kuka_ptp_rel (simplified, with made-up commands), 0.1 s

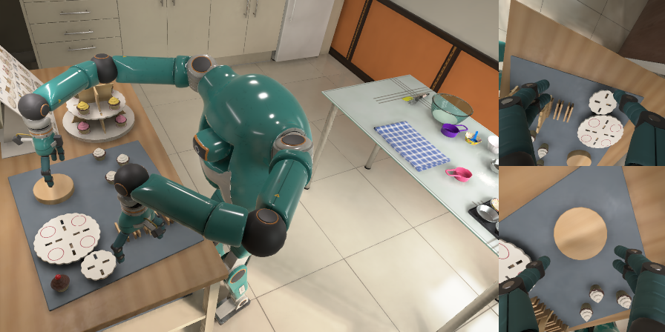R joints 84 56 -58 79 -95 96 -23, 557 -247 107, 0 0 -100, -45 -89 0, 95, tips 0 -57 145, 12 56 147, -12 55 147. L joints 101 63 -76 104 -80 89 77, 461 170 156, 1 1 -100, 97 24 1, 95, tips 0 57 146, 12 -56 147, -12 -56 146. Torso joints 469. Base. Camera 641 707 981, -50 -53 -69, -80 58 13

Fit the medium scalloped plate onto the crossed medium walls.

R: PTP_REL {A1 0.62, A2 -2.01, A3 -0.45, A4 -1.38, A5 -0.83, A6 -0.25, A7 4.62}
R: GRIP(95.7)
L: PTP_REL {A1 -0.19, A2 -2.72, A3 -0.47, A4 -2.76, A5 -0.85, A6 -0.45, A7 0.44}
L: GRIP(95.5)
